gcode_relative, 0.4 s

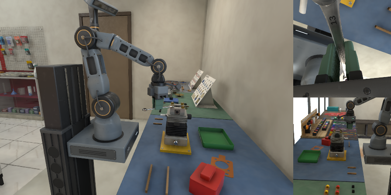R 311 13 227, 0 -1 -100, 56 -83 1, 13. Base. Camera 382 -715 456, -16 96 -25, 99 17 1

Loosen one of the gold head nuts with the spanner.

G91 G1 X-7.5 Y-1.3 Z-0.7 A0.0 B0.2 C-2.1 S0.4
